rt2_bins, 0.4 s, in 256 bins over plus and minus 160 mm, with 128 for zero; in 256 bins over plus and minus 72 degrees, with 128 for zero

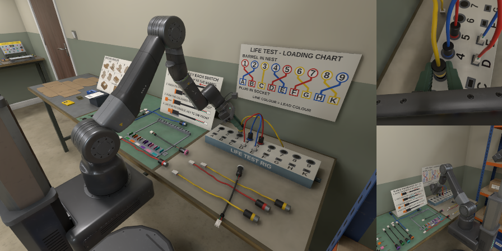R 661 -220 99, 27 -65 -71, -93 -37 -1, 22. Base. Camera -145 -575 605, 65 56 -51, 64 -76 -2

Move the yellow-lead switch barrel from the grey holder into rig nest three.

0 128 129 122 127 127 128 254 128 128 128
